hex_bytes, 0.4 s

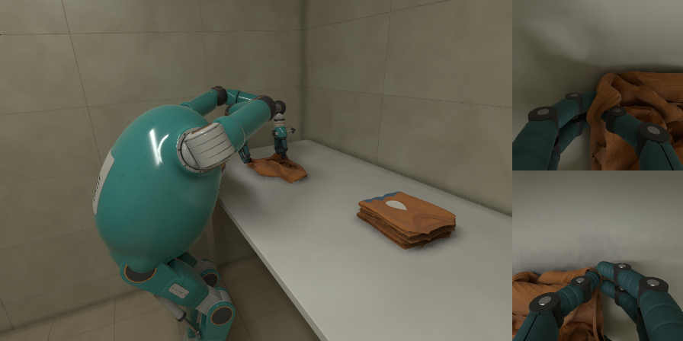R -66 437 1349, 19 97 11, -40 -3 92, 0, tips 0 -5 147, 12 7 148, -12 9 149. L 107 451 1426, 4 99 -12, 39 -13 -91, 0, tips 0 7 146, 12 -6 147, -12 -6 147. Base. Camera 490, -2 34 94, 100 5 0

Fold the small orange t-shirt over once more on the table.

7CB7FB7908267C1806FFF8008008008007F47FA800800800800800800800800800FFF800800800800800800800800800800800800
